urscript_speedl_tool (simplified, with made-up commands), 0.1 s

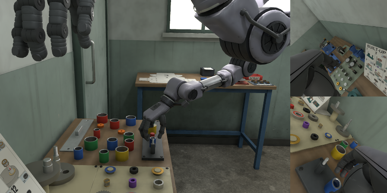R 41 425 906, -3 100 -5, -91 -5 -41, 40, tips 15 19 124, 23 75 125, 5 74 125, -11 40 65, -27 38 59. L -97 19 296, 0 100 0, 22 0 98, 96, tips 15 12 123, 26 -105 124, 5 -106 125, -16 -106 122, -40 -102 103. Base. Camera 484, 1 27 96, 100 -2 0

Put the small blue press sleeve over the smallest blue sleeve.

right: speedl(in_tool([-0.014, 0.110, -0.083, 0.00, 0.00, 0.00]), a=5)
right: rq_move(133)
right: set_thumb([0.000, 0.000, 0.000])
right: set_index([0.000, 0.000, 0.000])
right: set_middle([0.000, 0.000, 0.000])
right: set_ring([0.000, 0.000, 0.000])
right: set_little([0.000, 0.000, 0.000])
left: speedl(in_tool([0.000, 0.000, 0.000, 0.00, 0.00, 0.00]), a=5)
left: rq_move(0)
left: set_thumb([0.000, 0.000, 0.000])
left: set_index([0.000, 0.000, 0.000])
left: set_middle([0.000, 0.000, 0.000])
left: set_ring([0.000, 0.000, 0.000])
left: set_little([0.000, 0.000, 0.000])
set_base([0.000, 0.000, 0.00])
